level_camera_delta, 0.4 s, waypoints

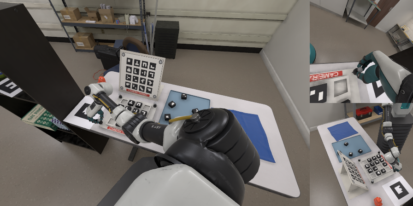R -346 661 390, 0 100 -1, -81 0 -59, 10, tips 15 35 124, 24 60 125, 6 59 125, -10 43 56, -22 42 51. Base. Head -50 51. Camera 732, 0 78 62, 100 -1 0

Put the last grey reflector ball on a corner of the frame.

R500506500500500500490t501510497i499495498m501495498r501499501l501499501 B501500500
